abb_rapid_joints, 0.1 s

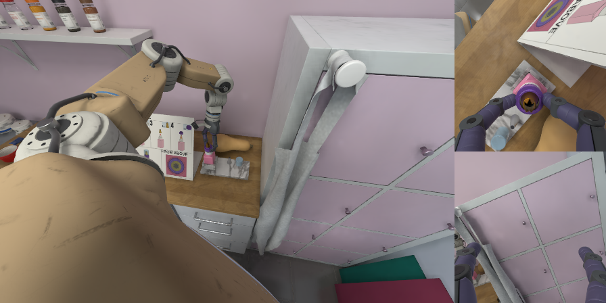R joints -35 45 66 140 -47 22 -167, 334 -339 451, 78 63 -7, 55 -73 -40, 126, tips 0 -74 146, 0 74 147. L joints 97 51 -125 69 -76 17 8, 347 511 147, -22 3 -98, 14 99 0, 29, tips 0 23 145, 0 -23 146. Torso joints 681. Base. Head 49 47. Camera 66 60 671, 45 52 -73, 75 -66 0
T_ROB_R: MoveAbsJ [-35.4,45.5,66.4,139.7,-47.1,21.9,-166.6], vmax, fine, tool0;
T_ROB_R: g_MoveTo 126.1;
T_ROB_R: Set_thumb [0.0,-74.4,146.1];
T_ROB_R: Set_index [0.0,73.6,146.7];
T_ROB_L: MoveAbsJ [97.3,51.4,-125.4,68.7,-76.3,16.6,7.8], vmax, fine, tool0;
T_ROB_L: g_MoveTo 29.3;
T_ROB_L: Set_thumb [0.0,22.5,145.4];
T_ROB_L: Set_index [0.0,-23.3,145.9];
Set_torso [681.1];
Set_base [0.0,0.0,0.0];
Set_head [48.7,46.7];

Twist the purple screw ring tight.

T_ROB_R: MoveAbsJ [-35.4,45.2,66.0,139.6,-47.1,21.9,-167.1], vmax, fine, tool0;
T_ROB_L: MoveAbsJ [101.3,51.5,-131.0,79.0,-72.1,10.3,-11.6], vmax, fine, tool0;
T_ROB_L: g_MoveTo 14.3;
T_ROB_L: Set_thumb [0.0,0.0,136.1];
T_ROB_L: Set_index [0.0,10.4,130.6];
Set_torso [683.1];
Set_base [0.1,-0.1,0.0];
Set_head [48.6,46.7];
